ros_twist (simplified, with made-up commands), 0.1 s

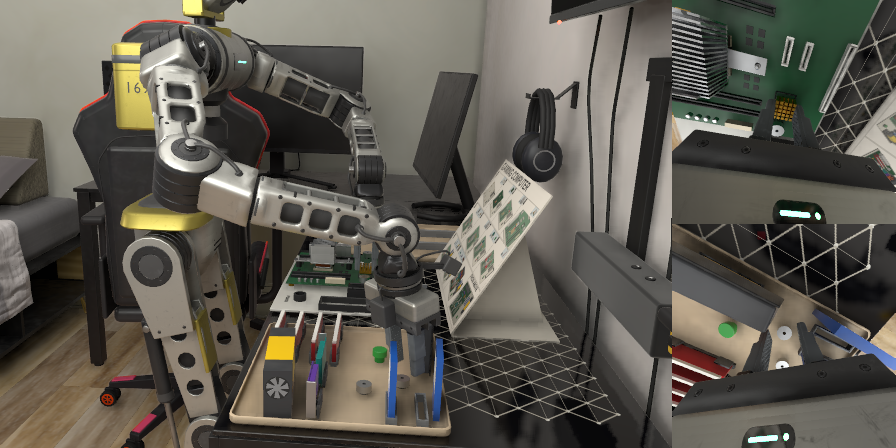R 446 -418 807, 13 11 -98, 63 -78 0, 36. L 375 26 809, 0 0 -100, 100 -2 0, 24. Base. Camera 392 -1267 1228, -6 97 -25, 100 7 2

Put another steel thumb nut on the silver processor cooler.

right_twist: {linear: {x: -0.004, y: -0.001, z: -0.058}, angular: {x: 0.00, y: 0.00, z: 0.00}}
right_gripper: {position: 0.036}
left_twist: {linear: {x: -0.001, y: 0.002, z: -0.025}, angular: {x: 0.00, y: 0.00, z: 0.00}}
left_gripper: {position: 0.000}
cmd_vel: {linear: {x: 0.000, y: 0.000}, angular: {z: 0.00}}
